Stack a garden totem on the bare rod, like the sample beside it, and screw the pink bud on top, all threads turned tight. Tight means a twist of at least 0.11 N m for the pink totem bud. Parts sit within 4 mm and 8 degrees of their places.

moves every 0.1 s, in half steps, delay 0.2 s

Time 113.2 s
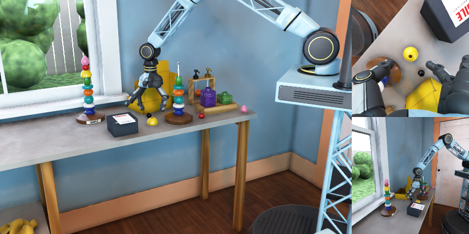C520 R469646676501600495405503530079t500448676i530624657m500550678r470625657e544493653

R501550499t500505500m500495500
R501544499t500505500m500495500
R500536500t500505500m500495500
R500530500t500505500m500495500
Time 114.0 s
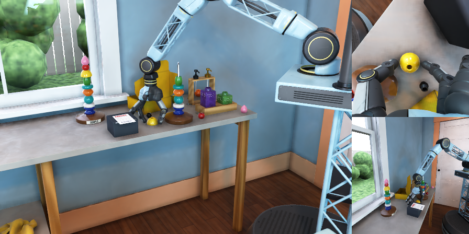C520 R469659675501600495405502530057t500459676i530624657m500539678r470625657e540502655

Rt500505500m500495500
Rt500499500
Rt500499500m500500501
Rt500506498i500498502m500491498r500498502
Rt500514497i500494505m500482495r500494505
Rt500518495i500493506m500475492r500493506
Ri500492506m500476493r500492506
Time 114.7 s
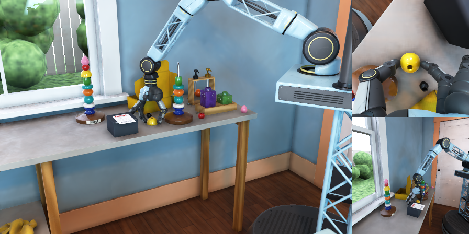C520 R469659675501600495405502530049t500463675i530624658m500535678r470624658e540502655

Rt500517496i500492506m500475493r500492506
Ri500492506r500492506
Ri500492505r500492505
Ri500492505r500492505
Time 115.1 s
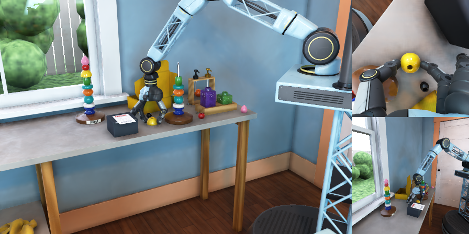C520 R469660675501600495405502530046t500465675i530613667m500534677r470613666e540502655

Ri500492505r500492505
Ri500492505r500492505
R501488501i500494503r500492504
R504466504r500493504
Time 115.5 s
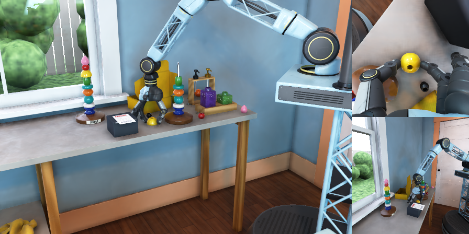C520 R469660675501600495405502530046t500465675i530603673m500534677r470603672e540502655

R508434509500494500500i500498501r500494503
R515406513500488500500t500516496i500497501
R515388513500480500500
R508382509499472499500
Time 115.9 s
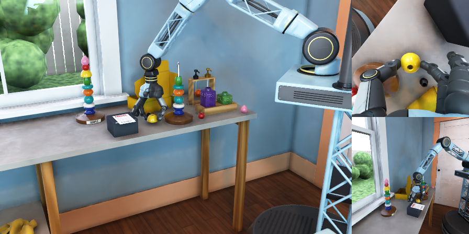C520 R470651676501600495404502528046t500465675i530599675m500534677r470596676e544494655

R501380507499466499500i500498501
R497382511499462499500
R498384518500460500500
R503390524499460499500
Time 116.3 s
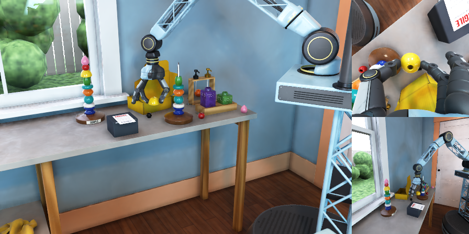C520 R472628678502600495400502508046t500465675i530595676m500534677r470595676e555481655

R513394532499460499500
R524396538499458499500
R538400541500460500500
R550404541501462499500
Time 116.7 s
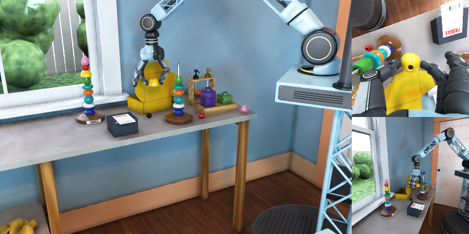C520 R474603685503600496403502476046t500465675i530595677m500534677r470595676e565472658

R562412538500466497500
R573422533500470497500
R573440523499476499500
R557460513500484500500
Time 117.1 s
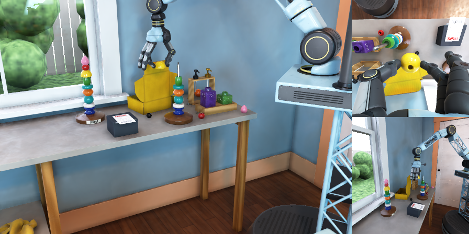C520 R485585692504600497412502453046t500465675i530595677m500534677r470595676e578462659

R535478503
R514494501
R503498500499500499500
hold
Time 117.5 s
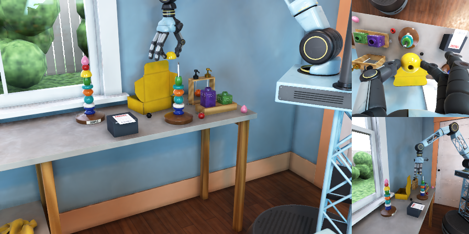C520 R494580694504600498416502447046t500465675i530595677m500534677r470595676e586456658

hold
hold
hold
hold
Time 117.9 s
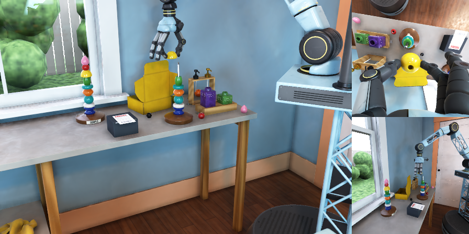C520 R494580694504600497416502446046t500465675i530595677m500534677r470595676e586457658

R516498491
R529498482503500500500
R539498475504500502500
R538500474504500502500
R526506481
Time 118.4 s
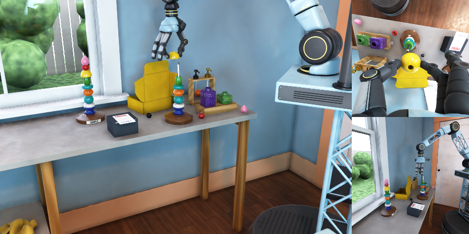C520 R499580690504600499416503446046t500465675i530595677m500534677r470595676e589454655

R515512489501500501500
R504518496
R501524499
R500526500
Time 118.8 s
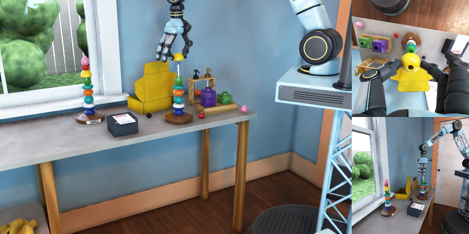C520 R502583688503600500416502447046t500465675i530595677m500534677r470595676e592451653

R499532501
R500542500
R500554500
R500560500
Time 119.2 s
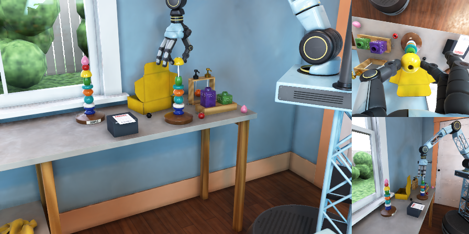C520 R502589688503600500416502447046t500465675i530595677m500534677r470595676e589454655

R501556501
R501544501
R501528501
R500514500
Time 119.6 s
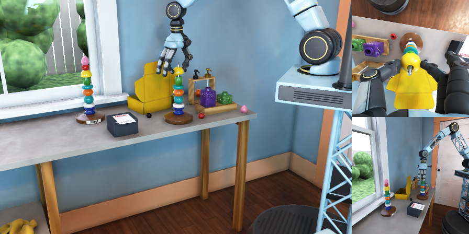C520 R502600689503600500416503446046t500465675i530595677m500534677r470595676e584457658

hold
hold
R500500500499500499500t500512497m500481495
R500500500496500498500t500504499m500493499
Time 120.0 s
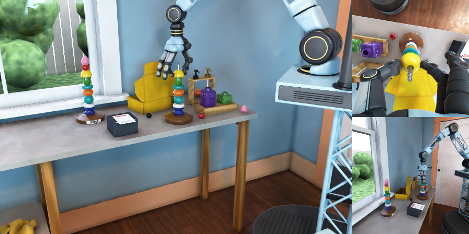C520 R502602689503600500416502446046t500465675i530595677m500534677r470595676e583458658

R500500500494500497500t500499500m500501500
R500500503494500497500
Rt500499500
R499498501497500497500t500499500m500501500
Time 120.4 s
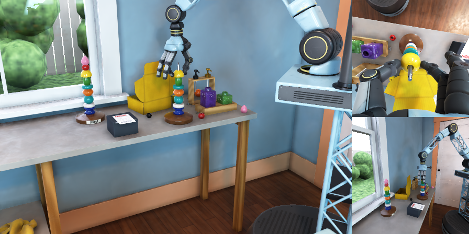C520 R502602689505600497416502446050t500463676i530595677m500536678r470595676e583459660

R502478496497496497500t500497500m500502500
R508456490499492499500t500492500i500510495m500507500r500510495
R526434481499478501500t500491500i500517491m500507500r500517491
R547428474500466503500i500519489r500519489
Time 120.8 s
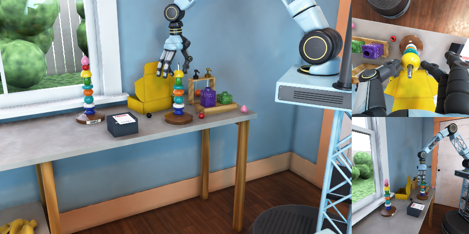C520 R502598688506600495417503444055t500460676i530597676m500539678r470597676e584458660

R570444476501456501500i500516489r500515490
R584468483500450500500i500512491r500511491
R589498494500448500500i500509492r500509493
R583520505500448500500i500506495r500507494
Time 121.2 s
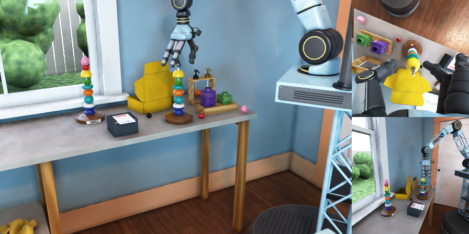C520 R517586683506600498440502420067t500454676i530620661m500544678r470619662e598449653

R572540511500448500500i500503497
R560552516500448500500i500505496
R547562519500448500500i500503497
R537568520501448501500i500502498
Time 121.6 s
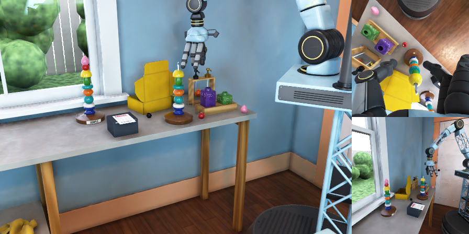C520 R531595686505600500473501404067t500454676i530624658m500544678r470624657e606446654

R526572520500448503500
R517576519500448503500
R509580522501448501500
R502584520501448501500
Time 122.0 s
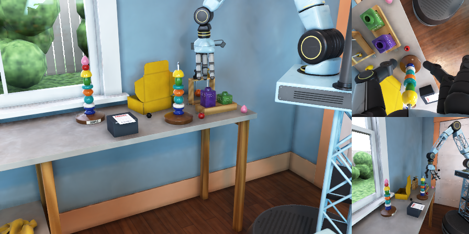C520 R536610690503600501509501400067t500454676i530625657m500544678r470624657e604450663

R495588518501448501500
R491592517501450501500
R484596515501452501500
R480594510501458501500
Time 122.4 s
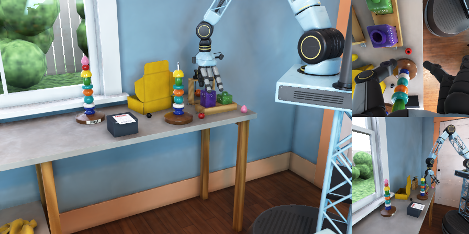C520 R535628693502600502544501410067t500454676i530625657m500544678r470624657e596460676

R484574506501470501500
R491550502501482501500
R499524501
hold
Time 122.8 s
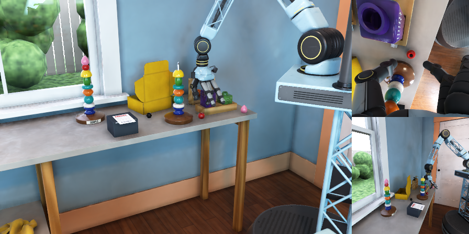C520 R532641694501600503561502421067t500454676i530625657m500544678r470624657e587471684

R499500501501500501500
hold
hold
hold
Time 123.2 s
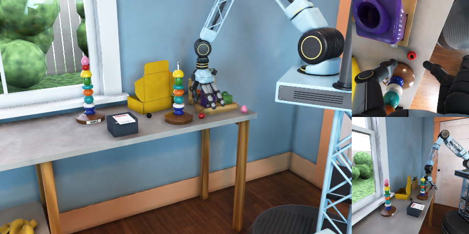C520 R532642695500600503561503421067t500454676i530625657m500544678r470624657e586471684

hold
R501518499t500503500m500497500
R500536497t500505500m500495500
R500552497
R499554499t500505500m500495500
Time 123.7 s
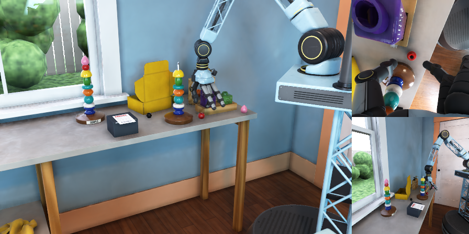C520 R532647694500600503561502421061t500456676i530625657m500541678r470624657e584473684

R501550499t500505500m500496500
R500542500t500505500m500496500
R500534500t500505500m500496500
R500530500t500505500m500496500
